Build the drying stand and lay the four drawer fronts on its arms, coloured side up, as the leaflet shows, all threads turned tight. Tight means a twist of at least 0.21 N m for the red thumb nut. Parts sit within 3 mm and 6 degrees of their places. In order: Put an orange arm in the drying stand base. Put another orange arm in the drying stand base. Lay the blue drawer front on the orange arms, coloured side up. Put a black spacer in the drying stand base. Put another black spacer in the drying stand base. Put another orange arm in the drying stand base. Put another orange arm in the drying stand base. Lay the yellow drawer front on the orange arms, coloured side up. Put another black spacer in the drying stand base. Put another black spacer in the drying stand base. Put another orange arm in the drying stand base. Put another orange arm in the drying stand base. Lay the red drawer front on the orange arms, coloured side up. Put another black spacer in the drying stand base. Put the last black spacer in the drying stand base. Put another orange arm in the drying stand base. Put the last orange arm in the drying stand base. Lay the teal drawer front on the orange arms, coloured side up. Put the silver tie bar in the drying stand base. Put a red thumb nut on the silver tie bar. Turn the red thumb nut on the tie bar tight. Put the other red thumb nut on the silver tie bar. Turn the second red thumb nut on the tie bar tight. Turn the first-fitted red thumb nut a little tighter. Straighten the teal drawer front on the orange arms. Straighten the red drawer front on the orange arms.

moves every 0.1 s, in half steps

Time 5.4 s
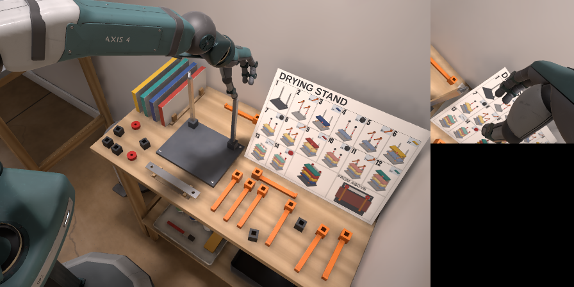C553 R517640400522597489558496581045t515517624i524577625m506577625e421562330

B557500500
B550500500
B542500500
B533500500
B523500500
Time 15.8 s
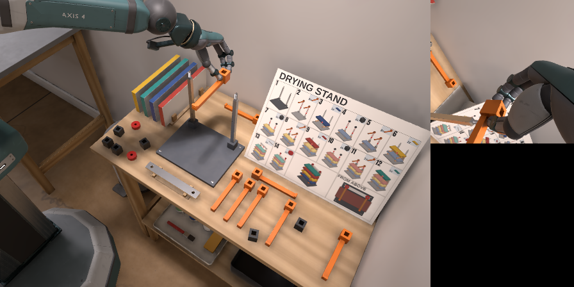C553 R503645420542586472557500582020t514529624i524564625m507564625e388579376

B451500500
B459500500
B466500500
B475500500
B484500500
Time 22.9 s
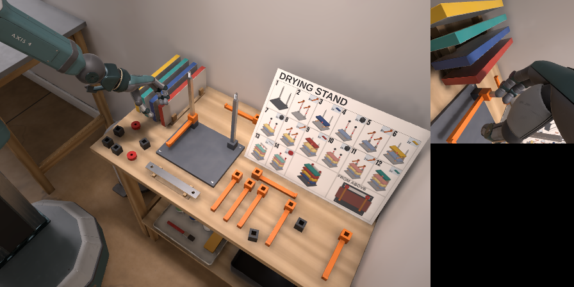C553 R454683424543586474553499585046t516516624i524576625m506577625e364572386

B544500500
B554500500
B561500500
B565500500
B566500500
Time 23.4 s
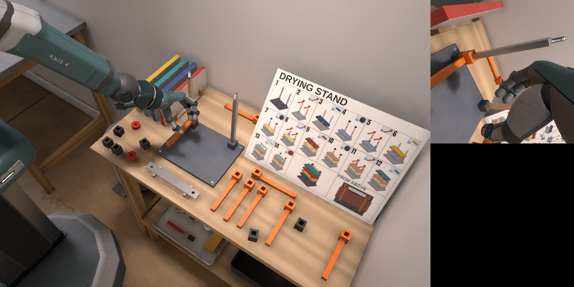C553 R477683408543586474553499585046t516516624i524576625m506577625e387572371

B565500500
B560500500
R500500500500500500500 B553500500
B543500500
B531500500
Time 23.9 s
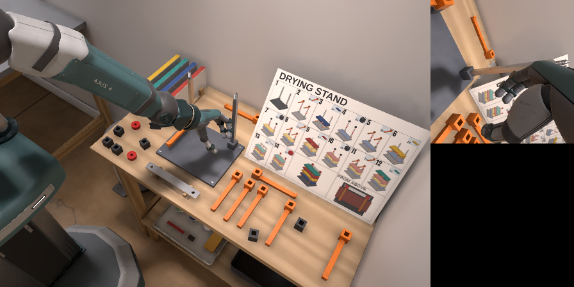C553 R503683391543587474553499585046t516516624i524576625m506577625e411572354

B517500500
hold
hold
R498498499
hold
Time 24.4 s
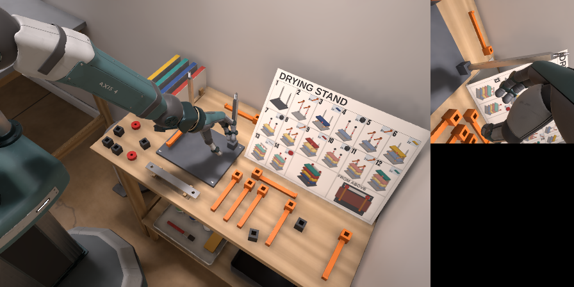C553 R505683389543586474553499585046t516516624i524576625m506577625e415572352

hold
hold
R508524496500502500500
R518550491
R524566489500504500500
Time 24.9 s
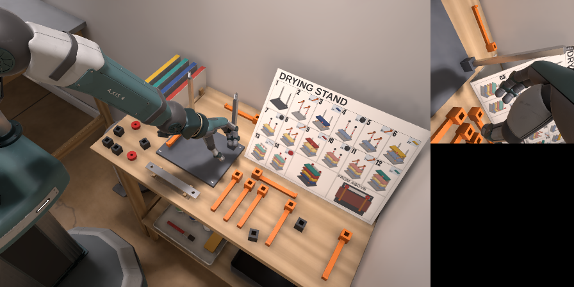C553 R507689388542586473554500584046t516516624i524576625m506577625e418575353

R524564491
R519554491500502500500
R514540494
R508522496500502500500
hold
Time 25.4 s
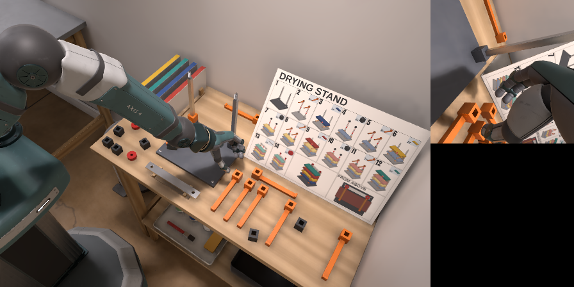C553 R511700386542587472556500583046t516516624i524576625m506577625e426583354

R498500499500500500500
hold
R500500500
hold
R502512501
R503534503
R506550502
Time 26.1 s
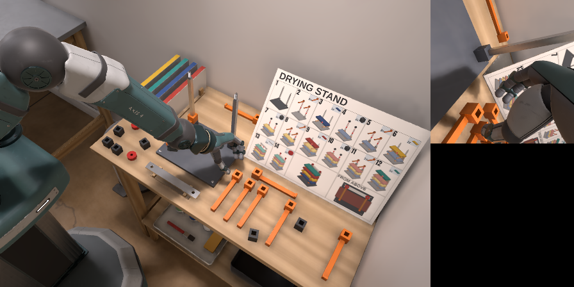C553 R512703387542587472556500583046t516516624i524576625m506577625e427585355

R509552499
R510540495
R508530494500502500500
R510522495
R508518494
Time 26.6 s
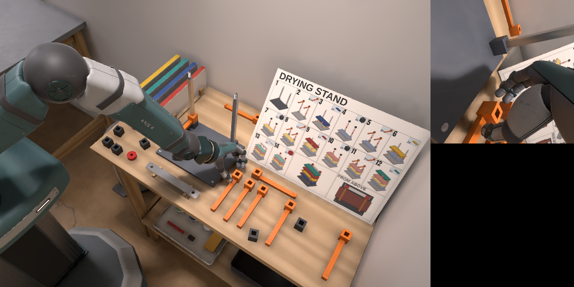C553 R514713386541587472556500583046t516516624i524576625m506577625e433593356

R506512495
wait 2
R500502500
hold
Rt500511500i500489500m500489500
hold
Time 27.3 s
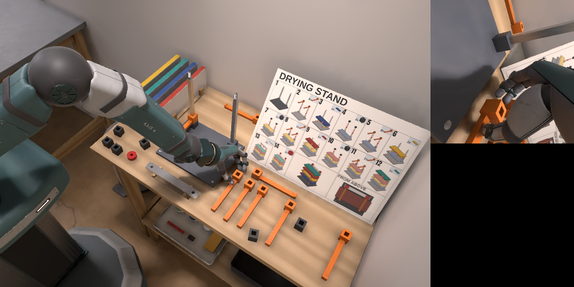C553 R515715385541586471557500582041t515518624i524574625m506574625e433594356

Rt501511500i500489500m500488500
Rt501505500i499500500m500499500
Rt502508498i499497499m500497498
Rt503519494i498492497m500492496
Rt504526489i498487495m499487494
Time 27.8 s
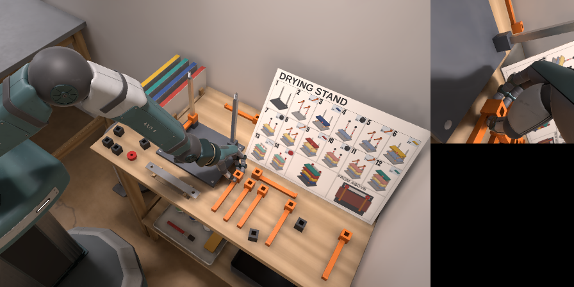C553 R515715385541586471557500582021t514530623i523566625m507566624e433594356

Rt503521492i499489497m499489496
R500494500t502517495
R500484500
R500476500m500490497
R500470500
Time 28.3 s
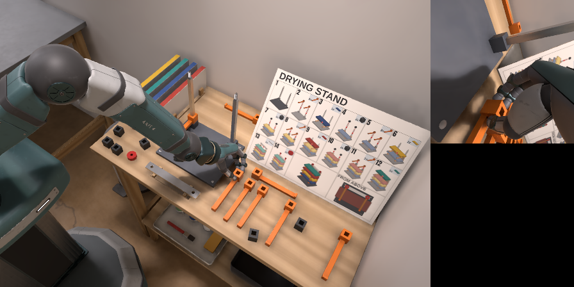C553 R515712385541586471557500582020t514529624i524564624m506564624e432593356

R502460501
R504448501
R511432504
R522418509
R533406515
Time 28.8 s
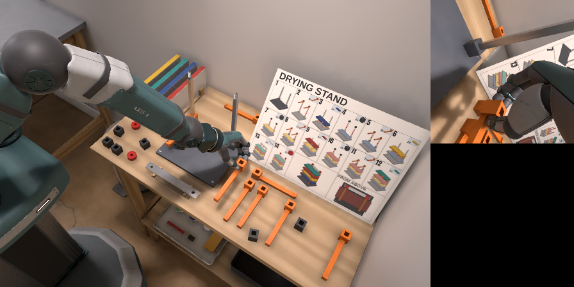C553 R517697386541586471557500582020t514529624i524564624m507564625e427584354

R538400518
R540396519
R542396519
R542396519
R540398521
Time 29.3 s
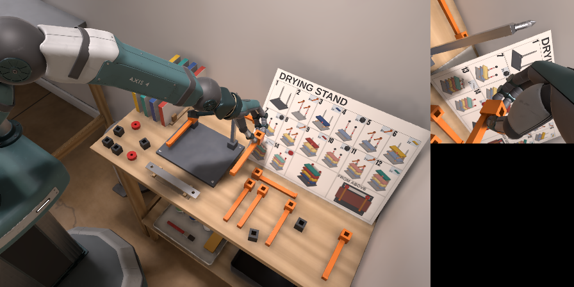C553 R528671391541587472556500583020t514529624i524564624m507564625e422578352

R540398521
R538402518
R533414515
R527428513
R520450508
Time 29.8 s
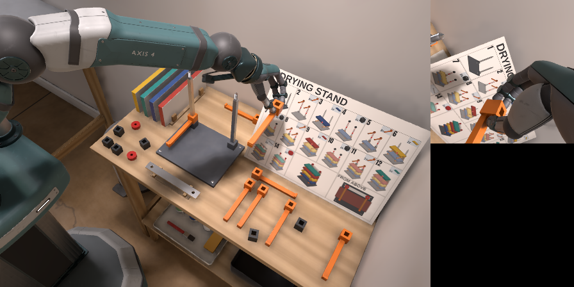C553 R537648396541587472556500583020t514529624i524564624m507564625e422579352

R509476505
R502496501
R500500500501500498500
hold
hold
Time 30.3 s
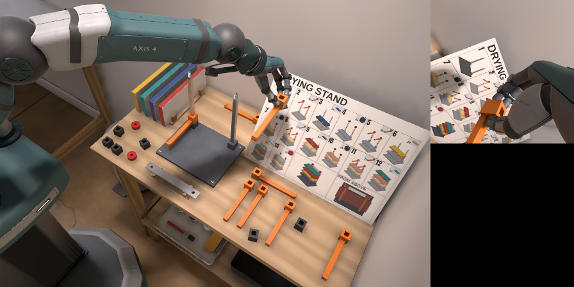C553 R538645397542587472556500583020t514529624i524564624m507564625e423579353

B496500500
B485500500
B469500500
B454500500
B445500500
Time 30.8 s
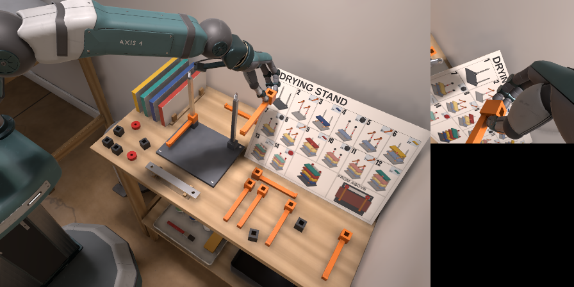C553 R531645401541587472556499583020t514529624i524564624m507564625e413579359

B443500500
B447500500
B457500499
B472500499
hold
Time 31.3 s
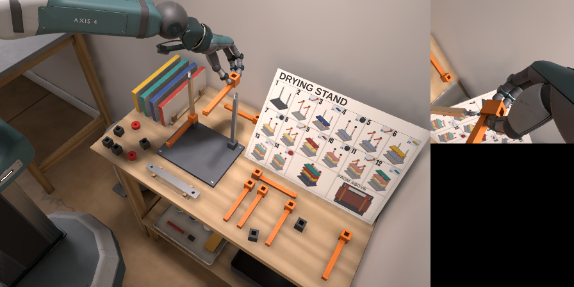C553 R508645417542586472556499583020t514529624i524564624m507564625e393579372

hold
hold
hold
hold
hold
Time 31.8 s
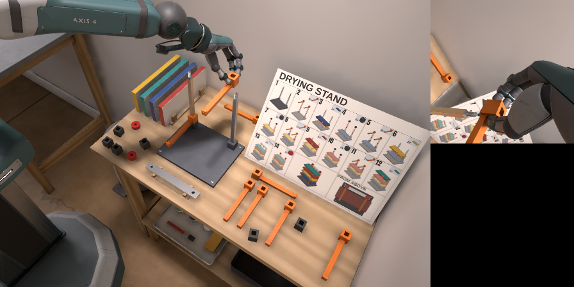C553 R509645416542587472556499583020t514529624i524564624m507564625e393579373

R501500498
hold
hold
hold
R510510495497500501500
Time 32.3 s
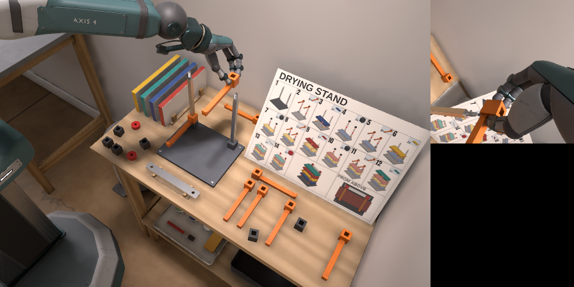C553 R509645416542587472556500583020t514529624i524564624m507564625e393579372

R520520489496500501500t502519494i499492498
R519526491
R510524495
R501522498
R498524499
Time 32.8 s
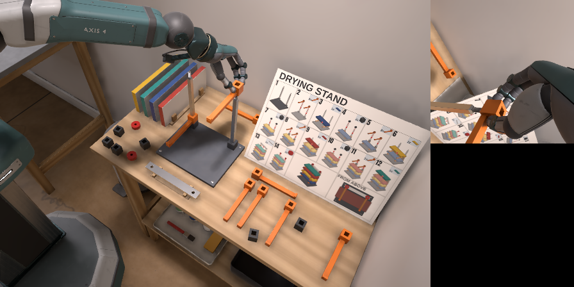C553 R512651415541586471556501583020t514530624i524564625m507564625e397583373

R500528500
R500530500
R500532500
R500532500
R500534500
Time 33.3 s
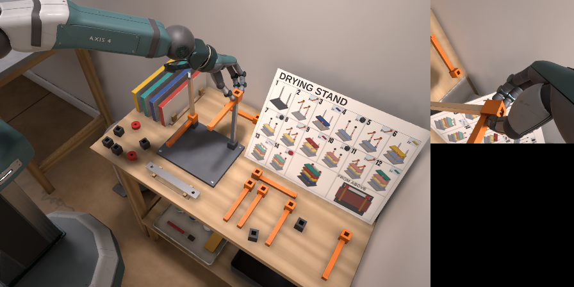C553 R512659415541586471556501583020t514529624i524564625m507564625e398584374

R500544500t502521492i499491497
R502560501t502519493
R500574500t502521493
R500588500t502524492i498489497m499489496
R500592500t501519494i498492498m499491497
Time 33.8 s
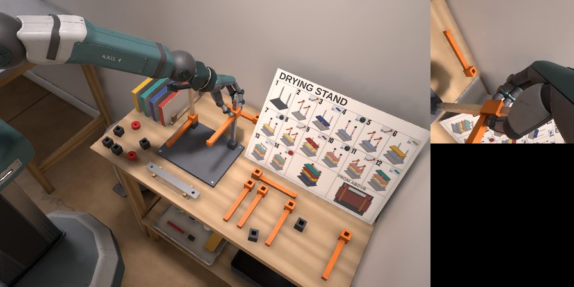C553 R512677415541586471556501583019t515530623i524564625m506564625e402590375

R500596500t501521493i499491497m499491496
R502596501t501519494i499491497m500491496
R502588501
R500574500m500492497
R500558500t502523492i499490497m499490496
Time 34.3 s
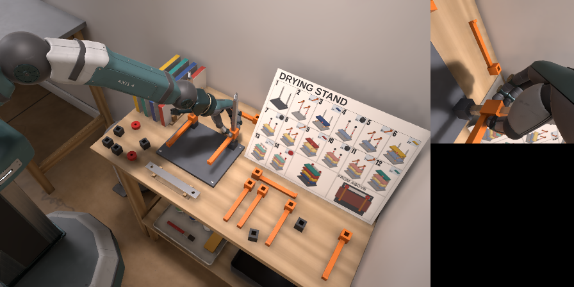C553 R512699415541586471556501583020t514529624i524564625m507564625e408602377

R500544500t501520494i499492498m499492497
R500530500
R500520500
R502510501t501519494
R502504501t501522492i498490497m500490496
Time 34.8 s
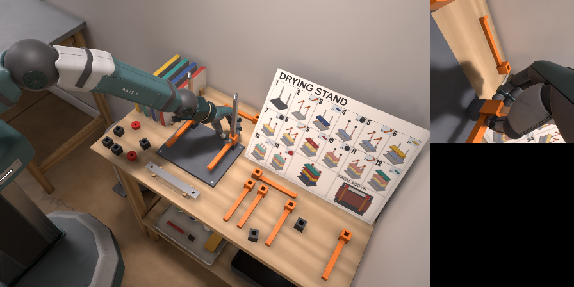C553 R512705415541586471556501583020t514529624i524564625m506564625e410606378

Rt501520493m500491496
Rt502523492i498489497m499490496
Rt501519494i499491498m499492497
Rt500506498i500497499m500497499
Rt500499500i500501500m501501500
Rt500497500i500504500m500503500
Rt500496500i500505500m500505500
R500502500t500494500i500507500m500507500
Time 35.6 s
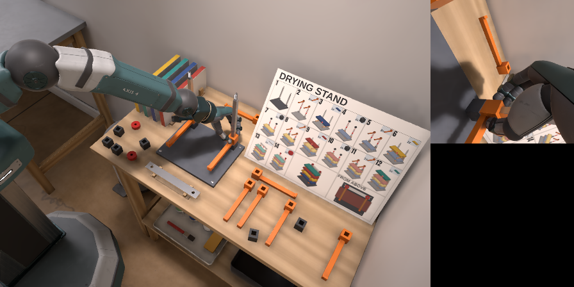C553 R512705415541586471556501583025t514526624i523566625m507566625e410606378

Rt501494500i500505500
Rt502494500
R497498501t502496501
R492488504500498500500t502497501
R487476509
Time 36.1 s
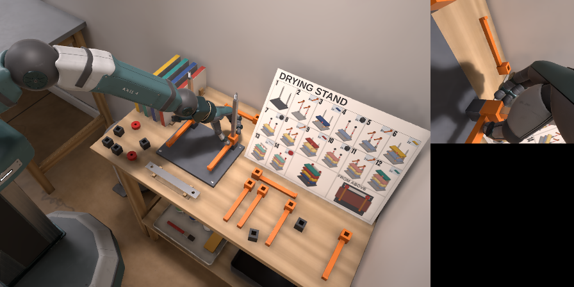C553 R512705415541586471556501583038t515519624i524572625m507572625e409605378

R480464511500498500500t500501500
R472458508500496500500t500503500
R456456499t499503500m499500501
R441458488
R424464476
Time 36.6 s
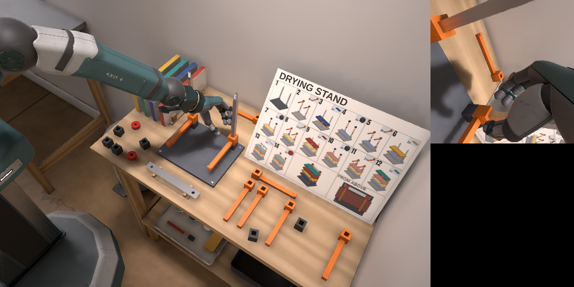C553 R502694416543586472554501584036t515521624i524572625m506572626e403593377

R411468468
R401470469498496499500
R392470477496492499500
R388476497495486496500
R390482518494478494500
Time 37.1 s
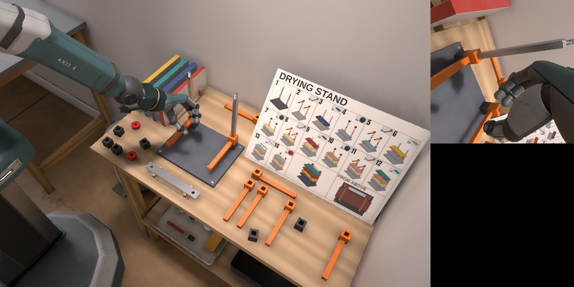C553 R476686410546585473549501587036t515521624i524572625m506572626e388574373

R393488540490472493500
R397492556488466490500
R403498569489462488500
R409500577490460486500
R415502578490462486500
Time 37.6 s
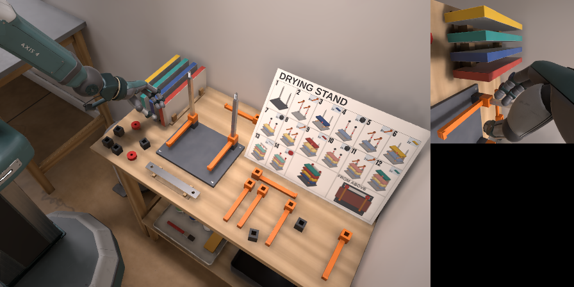C553 R451684425561577482521506597036t515521624i524572625m506572626e375567377

R421502574491464487500
R430504564493468489500
R444502554495474490500
R467502532497484495500
hold
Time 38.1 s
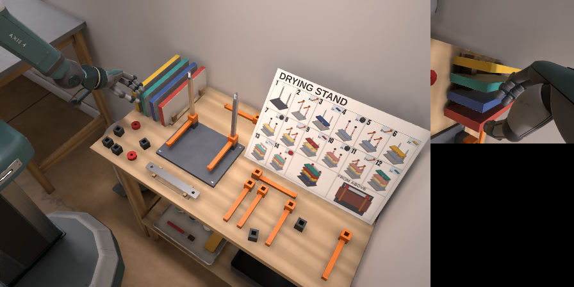C553 R437684439572569494498512599036t515521624i524572625m506572626e370566382

R497500503
hold
hold
R500500500500500500500
B502500500
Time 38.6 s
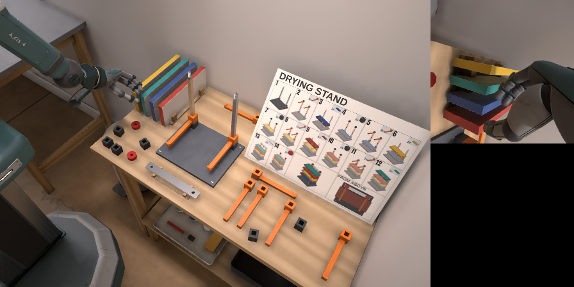C553 R436685440572570494497511599036t515521624i524572625m506572626e370566382

B506500500
B514500500
B522500500
B529500500
B536500500
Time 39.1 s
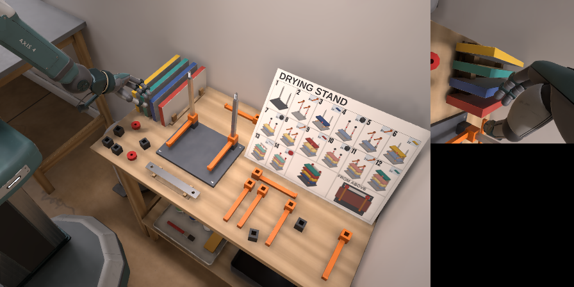C553 R445685434572570494498512599036t515521624i524572625m506572626e376566378

B543500500
B549500500
B555500500
B560500500
B564500500
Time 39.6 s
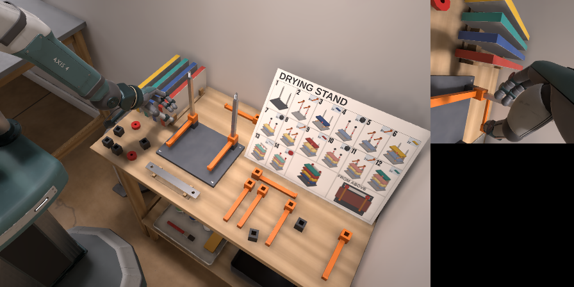C553 R467685418572570494498512599036t515521624i524572625m506572626e398566363

B568500500
B571500500
B573500500
B575500500
B575500500
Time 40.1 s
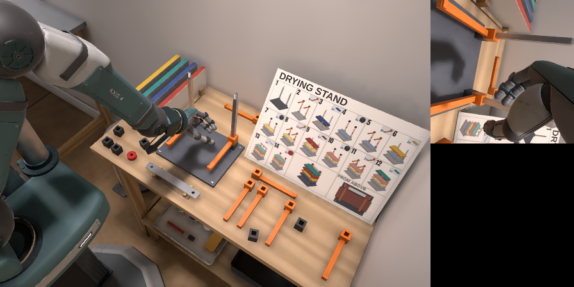C553 R498685397572570494498512599036t515521624i524572625m506572626e428566342

B576500500
B574500499
B574500499
B571500500
B568500500
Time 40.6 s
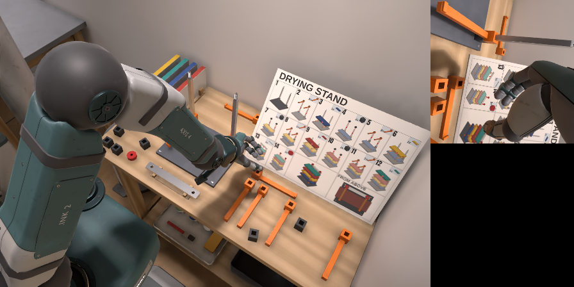C553 R530685375571570494498511599036t515521624i524572625m506572626e460566320

B564500500
B560500500
B555500500
B549500500
B542500500
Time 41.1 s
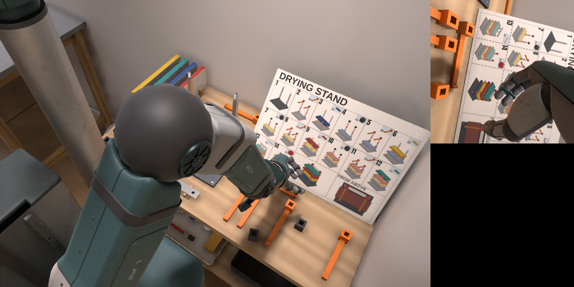C553 R554685359571570494498511599036t515521624i524572625m506572626e485566303

B536500500
B529500500
B522500500
B514500500
B507500500
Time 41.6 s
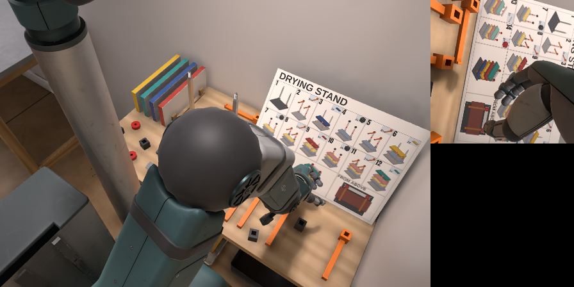C553 R563685352571570494498511599036t515521624i524572625m506572626e496566295

B502500505
B500500516
B500500531
R499500502 B500500545
B500500556
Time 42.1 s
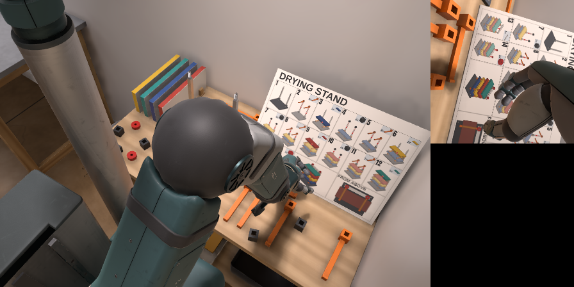C553 R557685361572570499490511599036t515521624i524572625m506572626e495567299

R497498501 B500500566
R497498501 B500500573
B500500577
B500500578
B500500577
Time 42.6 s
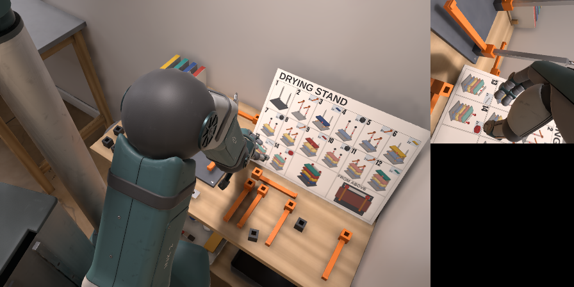C553 R530684385569570518465511593036t515521624i524572625m506572626e486566309

B500500574
B500500567
B500500558
B500500547
B500500534
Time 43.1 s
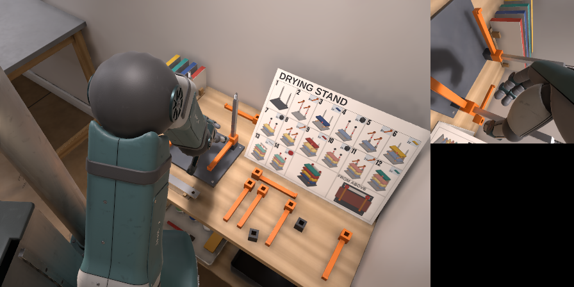C553 R500684401563570534444511582036t515521624i524572625m506572626e476566316

R502500499 B500500520
hold
R502500499
hold
hold
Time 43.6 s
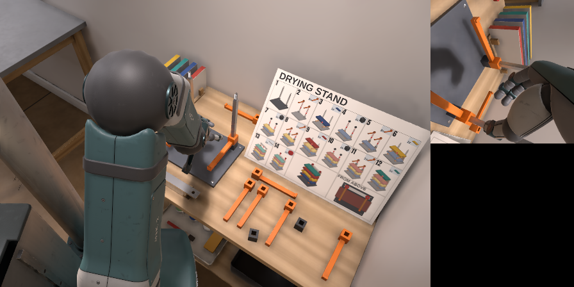C553 R497684402563570535442511581036t515521624i524572625m506572626e475566317

hold
Rt500499500i500501500
Rt500494501i499508502m500492495
Rt500483502i497519502m499481482
Rt500473500i495523500m499474464
Rt501475498i495521498m500482459
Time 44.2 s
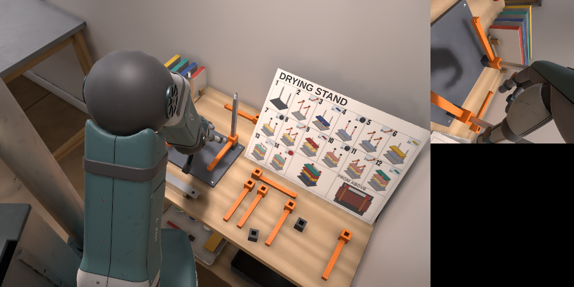C553 R497684402563570535442511581056t515499626i520594627m505547596e475566317

Rt501483497i495515497m501492474
Rt500492498m501498486
Ri498503499
Rm500500496
R492500506500498500500t500510501i499490501
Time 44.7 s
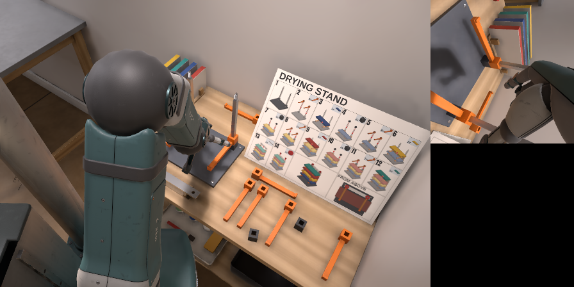C553 R497684402563570535442511581071t515488623i516605624m506543575e475566317

R473500521500494500500t500511501
R453500540500488500500t500514501i500486501
R436500554500486500500t500512500i500488500
R425498563500484500500t500512500i500489500
R419498565500484500500t500512500i500489500
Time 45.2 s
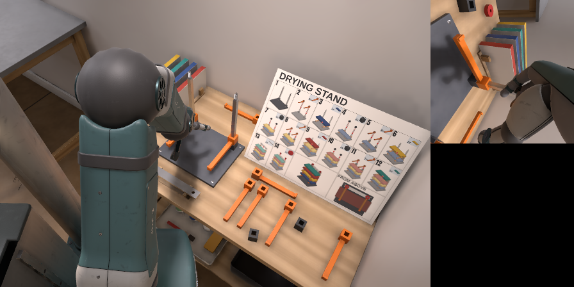C553 R485684413559570541434512575042t515507624i515584626m506543574e470569321

R418498568501484502500t500512500i500489500
R420498569501484502500t500510500i500488500
R422498570500486500500t500509500i500487500
R425498573500486500500t500509500i500494500
R430500576501488502500t500503500i500497500
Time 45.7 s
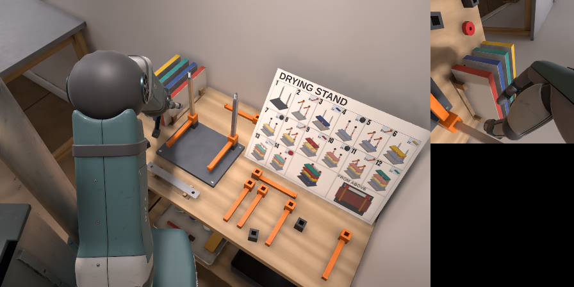C553 R466684431553570548425512565017t515523625i515568626m506543574e463576330

R437500581501490502500t500509498i501488497m500500499
R450500581t500502500i500497500m500500501
R469498573500496500500t500510498i501490498m500500499
R482498561t500499501i499504501m500500501
R489498547t500499501
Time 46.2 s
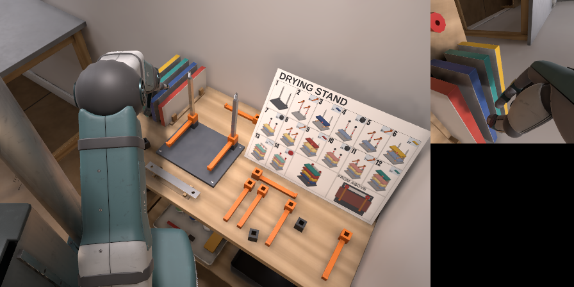C553 R455684452550570550422512561007t515530624i516561625m506543574e459587339

R495500532
R497500515
Ri500501500
R499498498
hold
hold
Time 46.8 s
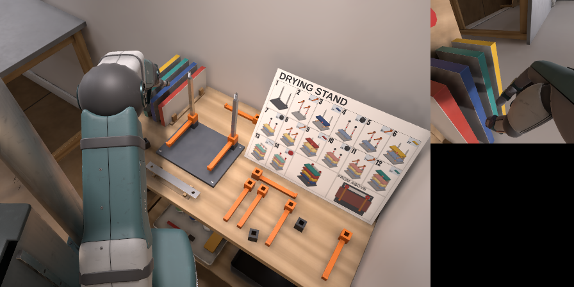C553 R455684455550570551422511561010t515528625i515564625m506543575e459590341

R510516513
R517532525501504502500
R519538531501504502500
R517530528
R515522519502502499500
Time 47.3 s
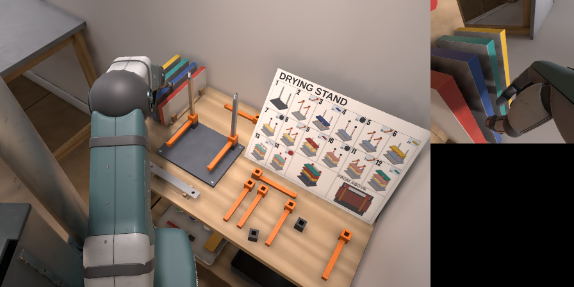C553 R458691460551570550423511563010t515528625i515564625m506543575e460598346

R512518516
R510514513
R506508511500502500500
R506506508
R505506506
